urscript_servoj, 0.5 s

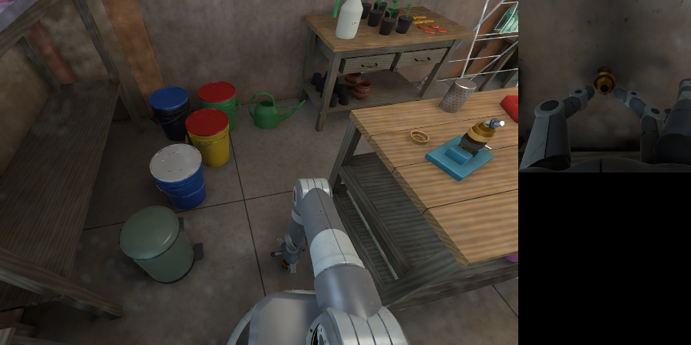R joints -5 101 0 78 -4 1 -5, 480 39 64, 0 0 -100, 97 23 0, 33, tips 0 -30 176, 30 123 159, 0 27 178, -30 121 161. Torso joints 459. Base. Head 4 50. Camera 17 162 1324, 64 4 -77, 7 -100 0
servoj([-0.0923, 1.7598, 0.0004, 1.3580, -0.0621, 0.0257, -0.0915])
rq_move(199)
set_thumb([0.000, -0.030, 0.176])
set_index([0.030, 0.123, 0.159])
set_middle([0.000, 0.027, 0.178])
set_ring([-0.030, 0.121, 0.161])
set_torso([0.459])
set_base([0.000, 0.000, 0.0000])
set_head([0.0700, 0.8738])

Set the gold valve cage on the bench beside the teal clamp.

servoj([-0.1175, 1.7509, -0.0003, 1.3760, -0.0573, 0.0157, -0.0863])
rq_move(197)
set_index([0.030, 0.124, 0.157])
set_ring([-0.030, 0.125, 0.157])
set_base([0.000, 0.000, -0.0004])
